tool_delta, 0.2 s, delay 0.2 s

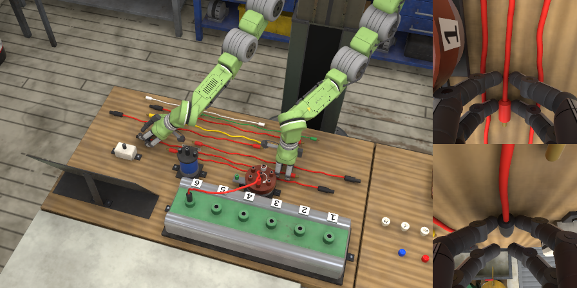R -291 1405 1128, -68 71 21, -30 -1 -95, 17, tips 18 -14 147, 18 18 147, -18 10 147, -18 -13 146. L 204 1416 965, -2 100 -6, 31 6 95, 7, tips 19 12 147, 18 -11 146, -18 -14 147, -18 15 147. Base. Camera 2252, -2 79 61, 100 2 0

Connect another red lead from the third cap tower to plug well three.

R505498504501500499498t500501500i500499500m500494500r500508500 L500500503500500500493t500469480i500542469m500546467r500454468 B500500500
